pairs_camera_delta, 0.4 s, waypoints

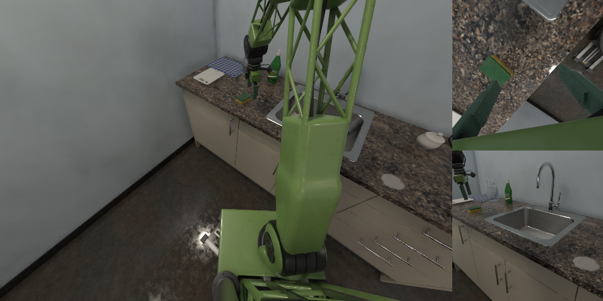R 150 -348 874, 8 48 87, 18 85 -49, 104. Base. Camera 1569, 0 -59 -81

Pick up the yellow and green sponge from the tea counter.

position x=-35 y=-34 z=+94 rotation rx=+2.3 ry=+0.2 rz=-27.9 | base forward=+0 left=+0 turn_left=+0.0
